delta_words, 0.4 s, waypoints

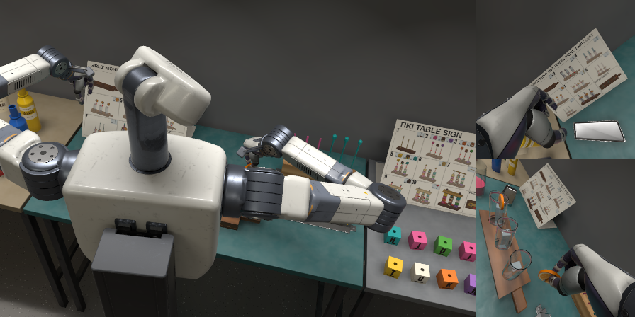R 116 1043 1008, 0 100 0, -41 0 91, 0, tips 15 40 124, 16 57 125, 7 45 63, -10 42 56, -22 42 51. L -438 967 1222, 0 100 0, -24 0 -97, 27, tips 15 -18 124, 15 -76 126, 7 -44 74, -10 -40 66, -21 -39 59. Base. Camera 1281, 5 71 70, 100 -7 0

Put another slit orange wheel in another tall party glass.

R left 115 up 3 away 6 cw 27t501509497i501492497m500500500r500500500l501500500 L right 0 close 1t500500500i500499500m500500499r500500500l500500500
